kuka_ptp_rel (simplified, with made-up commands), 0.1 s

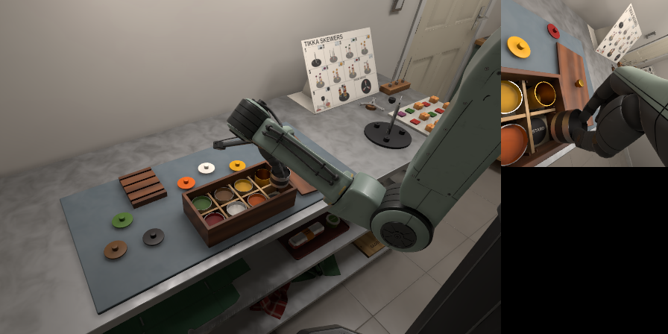R joints 11 0 111 -47 -111 49, 388 -206 141, -37 -8 -93, 10 -99 4, 2, tips 20 40 146, 22 72 147, 8 52 90, -13 48 80. Torso joints 825. Base. Camera 255 468 704, 24 -73 -64, -94 -35 5

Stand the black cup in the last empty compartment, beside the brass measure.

PTP_REL {A1 -0.14, A2 0.03, A3 -0.57, A4 0.12, A5 0.27, A6 0.51}
GRIP(76.8)
SET_thumb({thumb_x 2.8, thumb_y 0.2, thumb_z 0.1})
